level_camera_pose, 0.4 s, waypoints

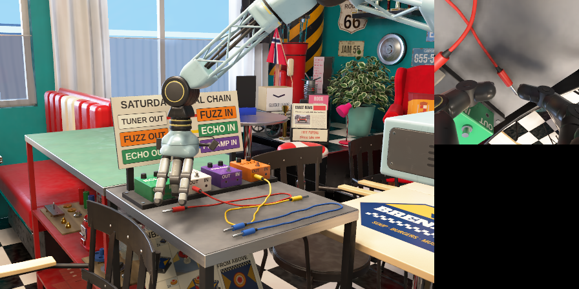R -97 386 1178, -1 100 -9, -11 -9 -99, 29, tips 0 -27 158, 30 125 156, 0 25 160, -30 125 157. Camera 436, 0 21 98, 100 -1 0
R476596545499600491489491401029t500500500i500500500m500500500r500500500

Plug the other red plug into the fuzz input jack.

R476608545500600491492491401029m500501500
